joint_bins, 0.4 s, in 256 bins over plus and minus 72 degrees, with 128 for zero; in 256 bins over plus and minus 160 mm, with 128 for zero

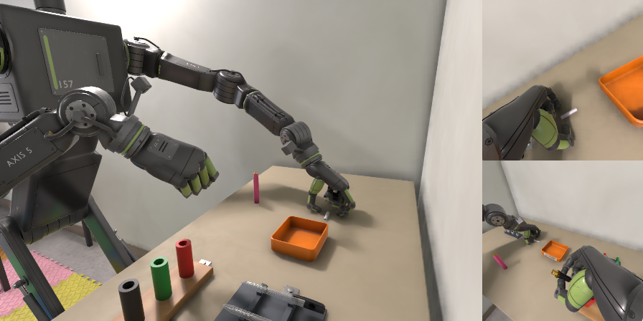R joints 25 25 -27 112 42 -72 43, 480 -54 905, -8 55 -83, 99 14 -1, 0, tips 18 33 107, 19 51 107, 6 45 63, -10 43 56, -22 42 50. L joints 69 27 -100 48 74 -26 37, 668 208 758, 0 -18 -98, -100 1 0, 20, tips 17 -22 107, 17 -70 107, 7 -43 70, -10 -41 61, -21 -39 55. Torso joints 418. Base. Camera 786 -435 1087, -47 84 -27, 88 48 -4

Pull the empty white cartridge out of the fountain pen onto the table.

128 128 128 128 128 128 128 0 128 128 128 128 128 128 128 128 128 128 128 128 128 128 128 137 136 129 144 120 118 139 32 129 121 127 128 132 129 128 127 129 128 127 131 128 127 130 128 128 128 128
